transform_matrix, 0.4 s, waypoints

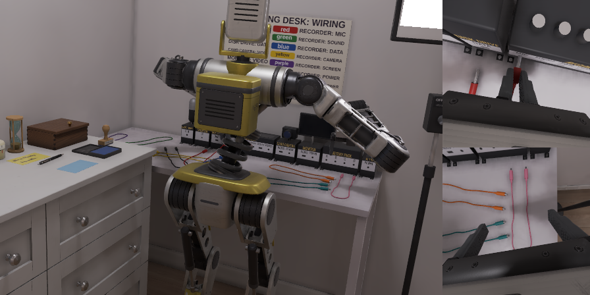R 384 -321 882, 46 8 -88, 17 -99 0, 110. L 569 233 793, 42 0 -91, -1 -100 0, 12. Base. Camera -1416 -510 1346, 90 35 -26, 38 -92 8
right matrix: 0.869 0.172 0.464 0.384 0.151 -0.985 0.082 -0.321 0.471 -0.001 -0.882 0.882; gripper: 0.110
left matrix: 0.907 -0.009 0.421 0.569 -0.009 -1.000 -0.002 0.233 0.421 -0.002 -0.907 0.793; gripper: 0.012
base: 0.000 0.000 0.000

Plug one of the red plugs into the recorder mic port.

right matrix: 0.869 0.172 0.464 0.384 0.151 -0.985 0.082 -0.321 0.471 -0.002 -0.882 0.883
left matrix: 0.906 -0.007 0.422 0.582 -0.008 -1.000 0.000 0.233 0.422 -0.003 -0.906 0.793; gripper: 0.000
